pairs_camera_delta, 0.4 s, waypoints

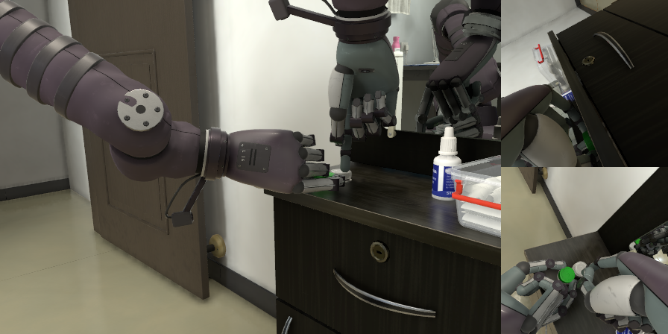R 122 -11 580, -8 100 -6, 35 8 93, 0, tips 35 88 105, 29 116 141, 5 32 67, -9 30 61, -22 31 56. L 98 12 646, 69 3 72, -71 -15 69, 8, tips 15 -29 138, 16 -66 140, 7 -38 65, -9 -37 58, -23 -36 52. Camera 789, -4 -98 -21

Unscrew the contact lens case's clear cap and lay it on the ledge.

R: position x=-1 y=+20 z=-6 rotation rx=-5.0 ry=+0.1 rz=+1.6 thumb thumb_x=+1 thumb_y=+1 thumb_z=+0 index index_x=-3 index_y=-14 index_z=+4 middle middle_x=+0 middle_y=+0 middle_z=+0 ring ring_x=+0 ring_y=-1 ring_z=+0 little little_x=+0 little_y=+0 little_z=+0 | L: position x=+0 y=+1 z=+3 rotation rx=+0.2 ry=-0.8 rz=+0.1 grip=-8 thumb thumb_x=+1 thumb_y=-23 thumb_z=-8 index index_x=+3 index_y=+36 index_z=-14 middle middle_x=+0 middle_y=+0 middle_z=+0 ring ring_x=+0 ring_y=+0 ring_z=-1 little little_x=+0 little_y=+0 little_z=+0
